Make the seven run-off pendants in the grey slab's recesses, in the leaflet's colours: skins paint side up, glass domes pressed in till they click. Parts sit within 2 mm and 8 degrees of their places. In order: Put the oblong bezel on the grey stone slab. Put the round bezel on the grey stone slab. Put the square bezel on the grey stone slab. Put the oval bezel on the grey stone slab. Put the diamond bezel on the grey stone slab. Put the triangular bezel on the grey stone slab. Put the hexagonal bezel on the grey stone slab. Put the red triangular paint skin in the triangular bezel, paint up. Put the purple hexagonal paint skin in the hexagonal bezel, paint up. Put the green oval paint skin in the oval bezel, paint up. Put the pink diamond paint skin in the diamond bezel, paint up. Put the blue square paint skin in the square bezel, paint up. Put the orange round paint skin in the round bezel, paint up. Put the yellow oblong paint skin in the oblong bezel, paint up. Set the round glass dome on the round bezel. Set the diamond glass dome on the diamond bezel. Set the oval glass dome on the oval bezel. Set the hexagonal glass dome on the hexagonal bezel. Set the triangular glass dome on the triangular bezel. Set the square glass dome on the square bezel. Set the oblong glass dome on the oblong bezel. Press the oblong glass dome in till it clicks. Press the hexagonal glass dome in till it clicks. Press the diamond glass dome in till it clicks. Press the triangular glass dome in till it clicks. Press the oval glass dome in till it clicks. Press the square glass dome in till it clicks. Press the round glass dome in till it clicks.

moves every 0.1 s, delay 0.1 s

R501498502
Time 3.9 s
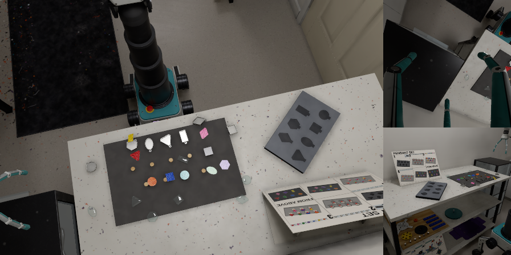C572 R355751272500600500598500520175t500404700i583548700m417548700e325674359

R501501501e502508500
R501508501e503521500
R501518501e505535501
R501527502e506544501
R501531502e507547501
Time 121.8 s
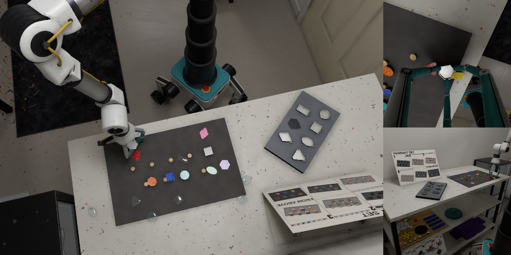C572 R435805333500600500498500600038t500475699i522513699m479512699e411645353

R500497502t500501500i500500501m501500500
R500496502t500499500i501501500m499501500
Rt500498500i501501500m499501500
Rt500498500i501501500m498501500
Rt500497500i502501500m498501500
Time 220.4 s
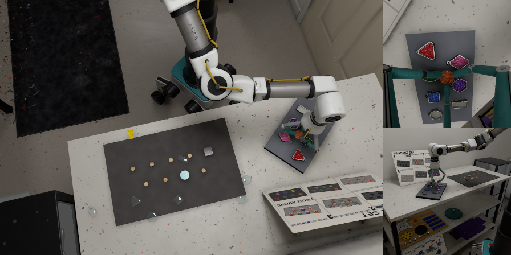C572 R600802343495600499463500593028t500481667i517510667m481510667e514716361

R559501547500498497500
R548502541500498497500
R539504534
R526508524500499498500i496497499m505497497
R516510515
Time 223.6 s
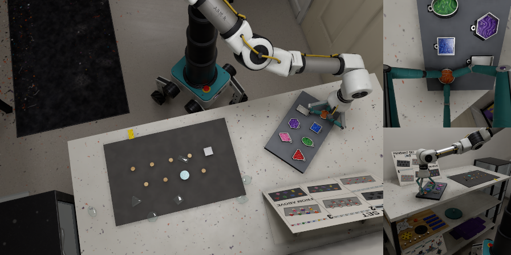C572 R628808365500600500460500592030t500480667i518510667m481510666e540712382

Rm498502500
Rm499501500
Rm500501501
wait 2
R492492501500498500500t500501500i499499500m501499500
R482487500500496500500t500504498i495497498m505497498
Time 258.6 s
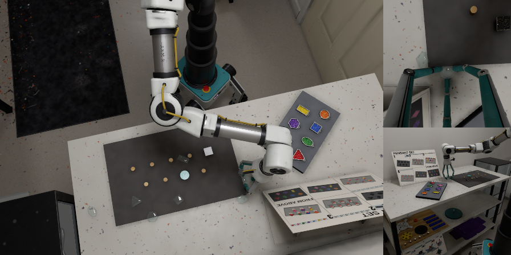C572 R547805299483598495532511594032t500479699i520512700m481511700e477726342

Rt500497500i502500500m498501500
Rt500497500i502501500m498501500
Rt500493500i506503500m494503500
Ri505502500
Rt500496500
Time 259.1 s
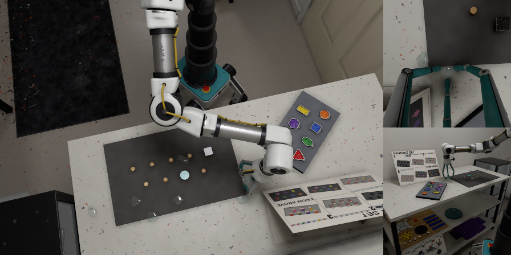C572 R547805299483598495532511594041t500474700i523514700m477513700e477726342

hold
R500496502
R501492502
R502489502
R502487502
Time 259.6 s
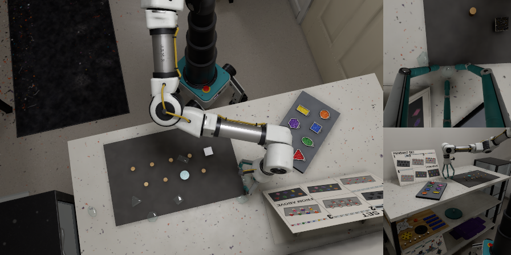C572 R548804299483598495532511594048t500470700i527515700m474515700e477726342

R502486502
R502486502
R502488502500500501500
hold
hold
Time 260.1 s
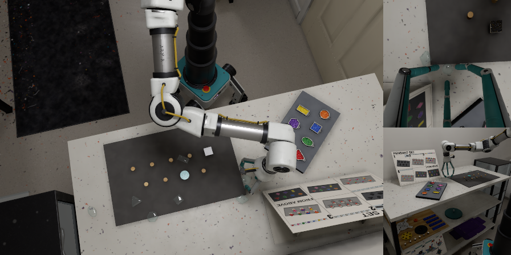C572 R548799299483598495532511594049t500470700i527515700m474515700e477724341

hold
hold
R500498502
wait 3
R500496501501497500500
R500494501502493500500
R499495501504489500500
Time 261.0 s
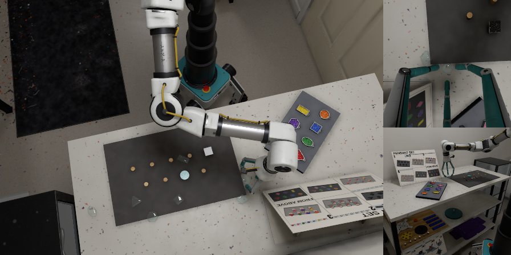C572 R549799299482598495532511594049t500470700i527515700m474515700e478724341

R499498501505486500500
R499501501505485500500
R500502501505485500500
R500501501504489500500
hold
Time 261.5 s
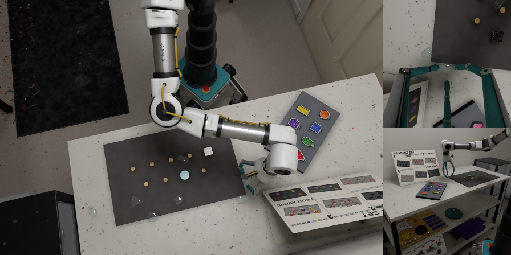C572 R548799299483599498514504599049t500470700i527515700m474515700e478723340

hold
R500498501500499500500
hold
hold
hold
R498505502497499500500
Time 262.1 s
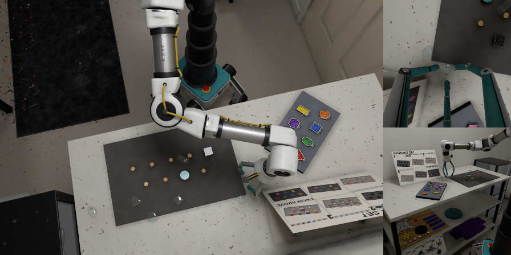C572 R549799299483599499508502600049t500470700i527515700m474515700e478722340

R497512503494498499500
R496515503
R496514502496499499500
R497511501
R498509501
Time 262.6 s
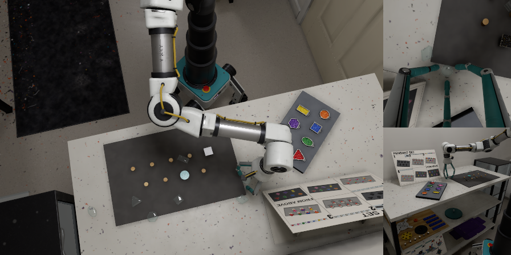C572 R548804299484599494507507600049t500470700i527515700m474515700e476724341

hold
hold
hold
Rt500503500i497498500m503498500
Rt500509500i492495500m507496500
Rt500501499i497499499m502499499
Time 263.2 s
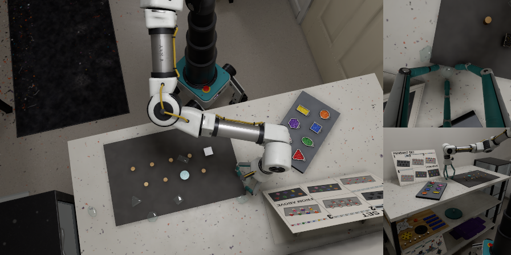C572 R547805299484599493507508599047t500471700i526515700m474515700e475725342

Rt500506499i492496498m508496498
Rt500510497i487493496m513493496
Rt500513497i485491496m515491496
hold
hold
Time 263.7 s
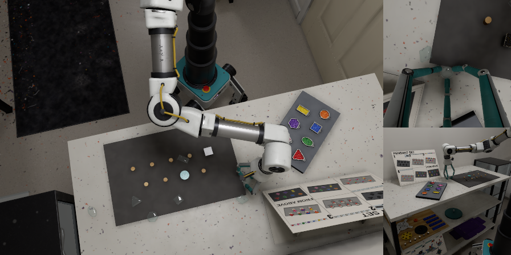C572 R547806299484598493507508599030t500478698i518511699m482511698e475725342

hold
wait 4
R500491501
R501482502
R506471506500499500500
R515466514501499499500
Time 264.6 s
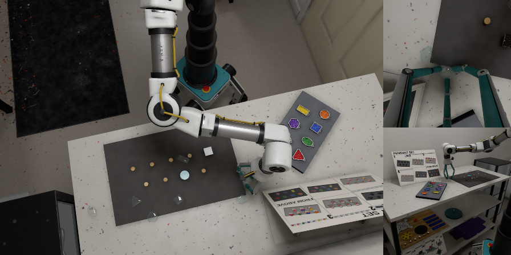C572 R547804299484598493507508599030t500478698i518511699m482511698e475724341

R529471525501497499500
R542479535502496498500
R550488542502496498500
R554492545502496498500
R555494546502495497500
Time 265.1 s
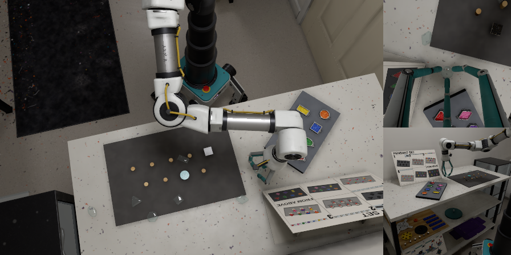C572 R559794309486599494503506600030t500478698i518511699m482511698e482724341

R554495546502495497500
R554496546502495497500
R555496546501495497500
R555498546501495496500
R554499546501495496500
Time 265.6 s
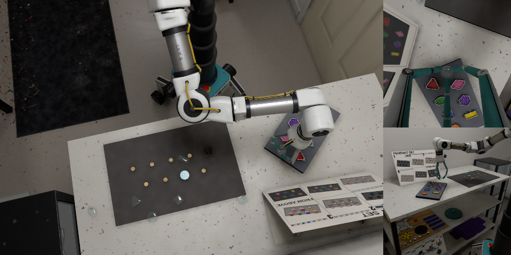C572 R582793327490599496496503600030t500478698i518511699m482511698e499727346

R554499546502495496500
R554500546502495497500
R555501546501496497500
R555501545501496496500
R553502544501496496500
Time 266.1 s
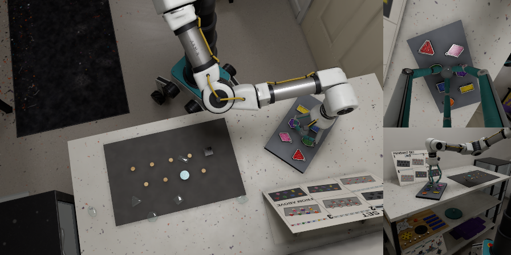C572 R604793345495600498490501599030t500478698i518511699m482511698e517728355

R549503542501496496500
R542504537501496497500
R535506530501496497500
R524509521
R515510513
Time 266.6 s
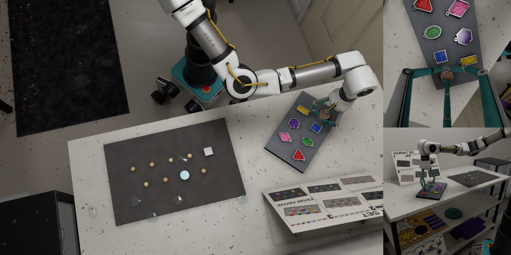C572 R624795361499600500484500599030t500478698i518511699m482511698e533726366

R507507508
hold
hold
hold
R500499501
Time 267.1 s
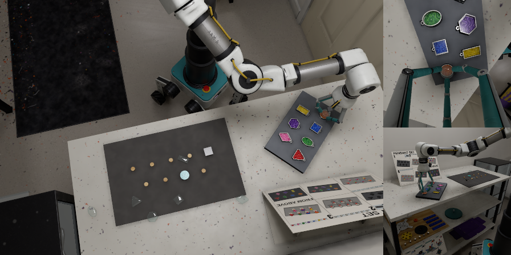C572 R628798365500600500483500599030t500478698i518511699m482511698e535726369

hold
hold
Rt500509498i487494496
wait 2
R500503502
R500506502
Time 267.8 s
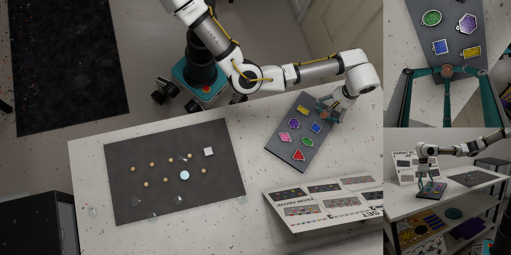C572 R628798365500600500483500599030t500478699i518511699m481511699e535726369

R500508502
R500506502
hold
Ri488492496m513493496
hold
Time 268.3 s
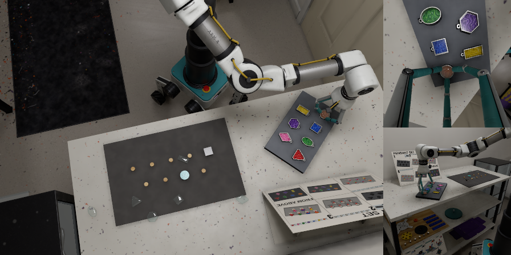C572 R628801365500600500483500599030t500478699i518511699m481511699e536727370

R499499501
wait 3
Rt500507499i490495497m510494497
Rt500502499i497498499m503498499
Rt500499500i501500500m499500500
Rt500499500i501501500m499501500
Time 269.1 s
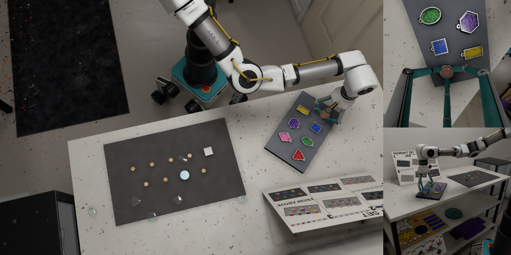C572 R628801365500600500483500599032t500477699i519511699m481511699e535727370

Rt500498500i501501500m499501500
Rt500498500i502501500m498501500
Rt500498500m498501500
Ri503501500m498501500
Rt500499500i502501500m498501500
Rt500499500i502501500
Rt500498500
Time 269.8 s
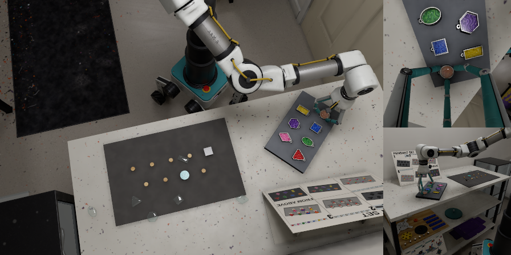C572 R628801365500600500483500599041t500474699i523513699m477514699e535727370

Rt500499501m499500501
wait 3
R499489500t500495500i504502501m496502500
R496481497
R485477486501499501500i503502500
R472481474502497501500
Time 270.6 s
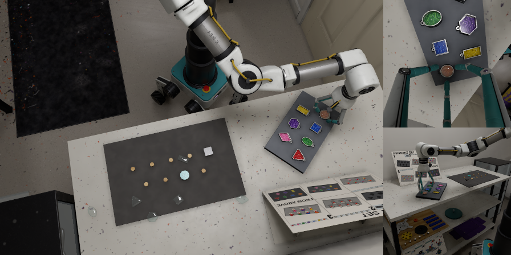C572 R627798364500600500483500599050t500468700i527515700m473516700e535727369

R460486461503496501500
R453490455503496501500
R450493451504496501500
R449495451504495501500
R449496450504495501500
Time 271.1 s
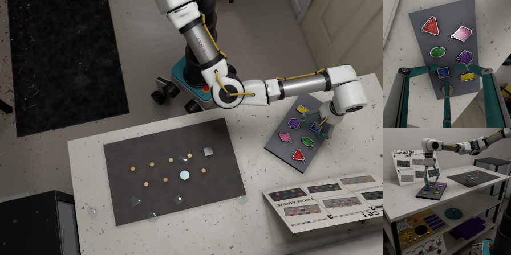C572 R611793347499600504478496597051t500468700i527516699m472516700e522727357

R449496450504495501500
R448497451504496501500
R448497450504496501500
R448498450504495501500
R449498450504495500500
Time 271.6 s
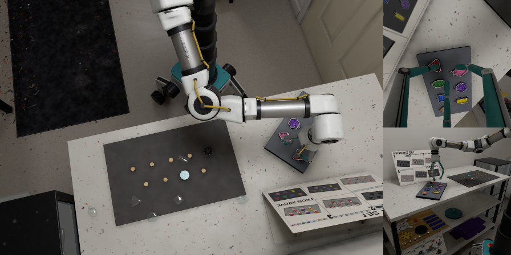C572 R590792327498599510472490595051t500468700i527516699m472516700e504724347

R449499450504495500500
R449500450504496500500
R449500450504496500500
R449501450503496500500
R449501451503495500500
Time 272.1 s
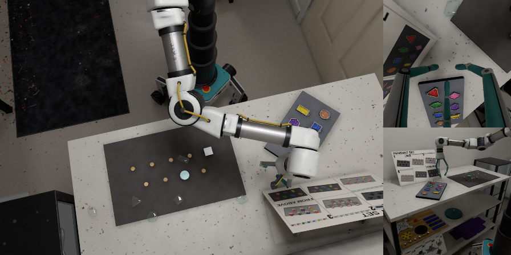C572 R569793306497599516465484592051t500468700i527516699m472516700e491720340

R449502451503495500500
R450502452503496501500
R452503455503496501500
R459504462503496500500
R466507469502497500500
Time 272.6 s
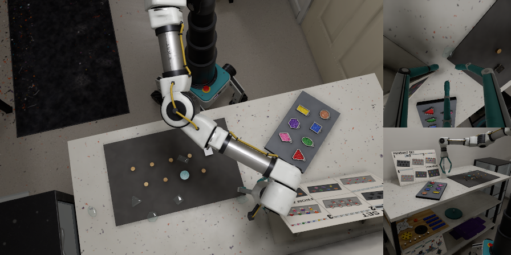C572 R549794286495598521460479589051t500468700i527516699m472516700e487715337

R476509479501498500500
R485510489
R493507496
hold
hold
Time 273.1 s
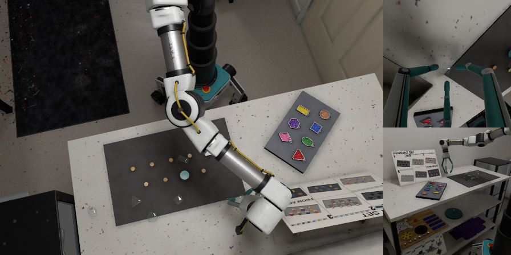C572 R541798278495597523458477588051t500468700i527516699m472516700e491712337

R499499502
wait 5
R500497503
hold
hold
R499498503
hold
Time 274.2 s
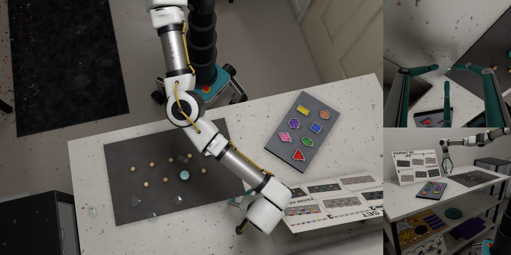C572 R541799278495597522458478588051t500468700i527516699m472516700e491713337

hold
hold
R499505506498499499500
R498511509496498497500
R497515510
R497514508
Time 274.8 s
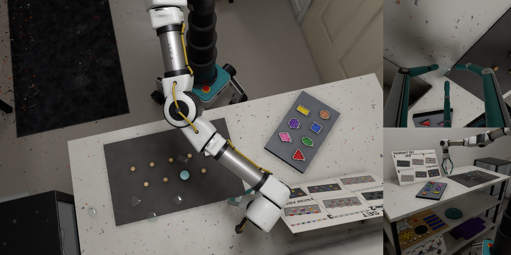C572 R541800279496598521457479588051t500468700i527516699m472516700e488714337

R499511506499499499500
R500508504
R500505504e504499500
hold
hold
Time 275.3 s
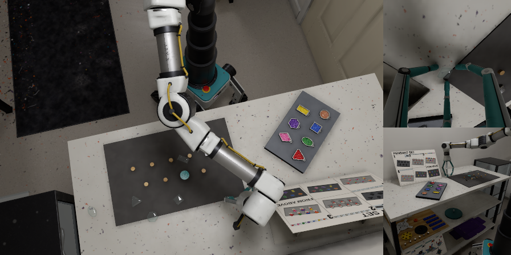C572 R541805281497598519455482587051t500468700i527516699m472516700e484717338

hold
hold
Rt500503500i498499500m503499500
Rt500509500i493496500m508496500
Rt500512500i490494500m511494500
Rt500504499i495497499m505497499
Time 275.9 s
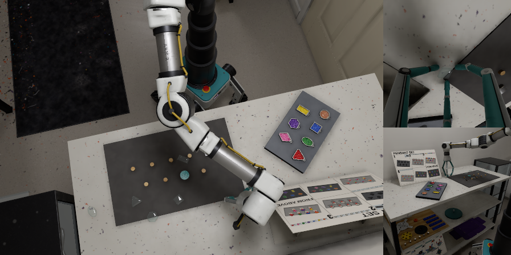C572 R541805281497598518455482588044t500472700i525514699m475514700e484716338

Rt500507498i490494497m510494497
Rt500511496i486492495m514492494
Rm514492495
hold
Rt500509498m512492496
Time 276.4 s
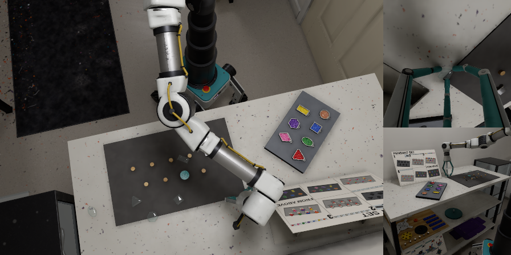C572 R540806281497598519455482587032t500478698i520511699m481511699e484716338

hold
hold
R500490503
R503482506499501500500
R511476517498504501500
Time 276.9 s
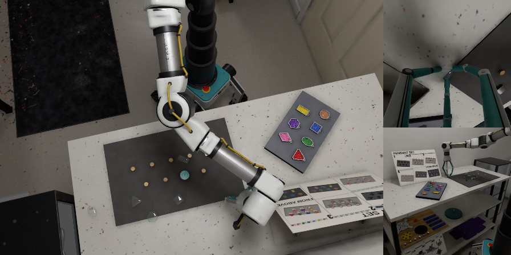C572 R541805281497598519455482588032t500478699i520511699m481511699e484716338

R520477531498508501500
R530480545497511501500
R537483553496514501500
R541487559496515502500
R543489561495515501500
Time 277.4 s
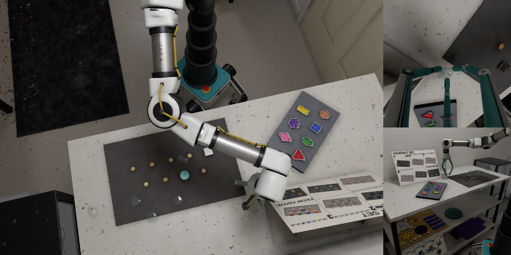C572 R551797295498599514467486593032t500478699i520511699m481511699e477718338

R543491561495515501500
R542493561495515501500
R542494561495515501500
R543496561495515500500
R542498559495515500500
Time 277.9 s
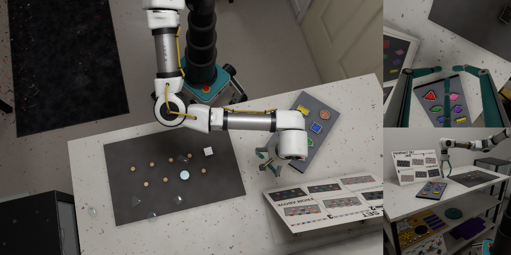C572 R568794319499600507488493599032t500478699i520511699m481511699e481724341

R539499556495514500500
R535501549496512499500
R528504541497510499500
R520508529498507499500
R512510519499505500500
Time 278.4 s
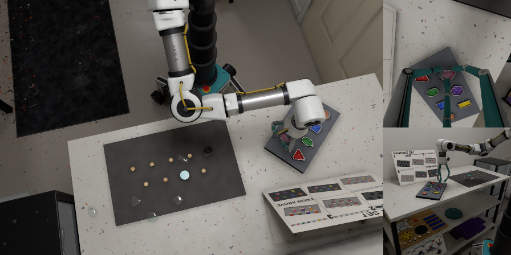C572 R583795338500600501506499600032t500478699i520511699m481511699e491731347

R506508510499502500500
hold
hold
hold
hold
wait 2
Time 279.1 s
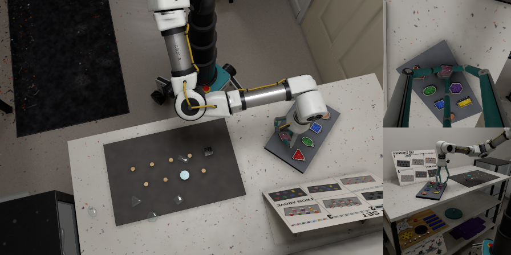C572 R585798342500600500508500600032t500478699i520511699m481511699e494733350

hold
hold
R500499500
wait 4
R501501501499500501500
R501503501499500502500
R501505501
